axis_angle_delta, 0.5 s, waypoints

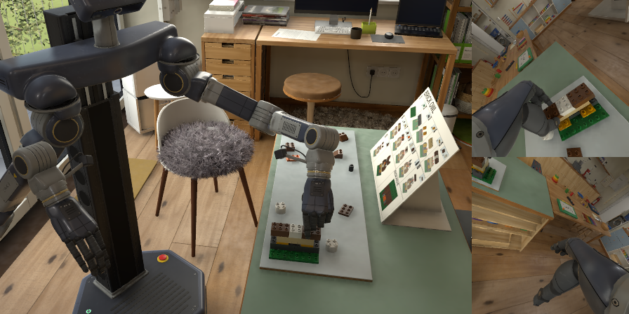R 335 -329 894, 0 0 -100, 100 1 0, 96, tips 15 -12 123, 21 106 124, 4 106 125, -13 107 122, -28 104 102. L 636 113 841, 0 0 -100, -51 86 0, 15, tips 16 -25 124, 15 -66 125, 6 -45 63, -10 -43 56, -22 -41 51. Base. Camera 1083 -692 1601, -56 65 -51, 76 65 0

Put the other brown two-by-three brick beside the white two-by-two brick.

right position: 0.0 0.0 0.0; rotation: -1.00 0.03 -0.03 0.1
left position: 0.0 0.0 0.5; rotation: 0.09 0.84 -0.53 0.1; gripper: 2.1; thumb: 0.0 0.4 0.0; index: 0.0 -0.5 0.0; middle: 0.0 0.1 0.0; ring: 0.0 0.1 0.0; little: 0.1 0.0 0.0
base: 0.0 0.0 0.0
